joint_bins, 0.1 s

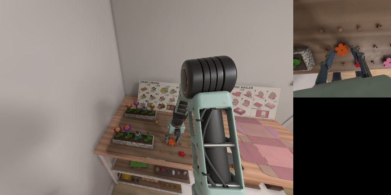R joints -22 33 -15 120 18 29 -21, 438 70 52, 0 0 -100, 26 -96 -1, 62. Torso joints 386. Base. Camera 5 156 719, 79 19 -58, 24 -97 0

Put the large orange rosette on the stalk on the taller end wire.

128 129 128 128 128 127 128 115 128 128 128 128
